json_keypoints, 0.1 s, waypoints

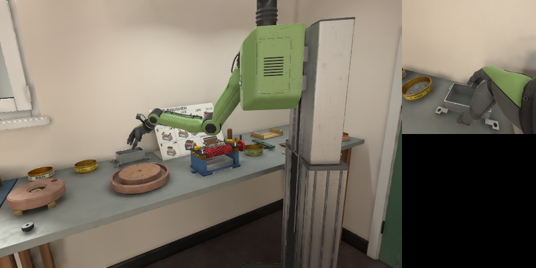R 682 -341 102, 47 25 -85, 55 -83 5, 75, tips 15 2 124, 24 91 125, 6 91 125, -10 40 66. Base. Camera 194 787 438, 10 -96 -25, -99 -9 -5
{"arm": {"points": [626.2, -371.1, 204.1, 656.1, -301.7, 99.5, 708.0, -380.6, 104.7], "thumb": [15.4, 1.6, 124.2], "index": [23.7, 91.1, 125.4], "middle": [5.8, 91.2, 125.2], "ring": [-10.1, 40.2, 66.0]}, "base": [0.0, 0.0, 0.000]}

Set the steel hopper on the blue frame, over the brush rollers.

{"arm": {"points": [628.6, -374.8, 202.1, 657.9, -304.8, 97.4, 710.9, -385.1, 102.9], "thumb": [15.5, -0.3, 124.2], "index": [23.7, 93.7, 125.4], "middle": [6.3, 93.6, 125.2], "ring": [-10.1, 40.0, 64.3]}, "base": [-0.1, 0.0, 0.000]}
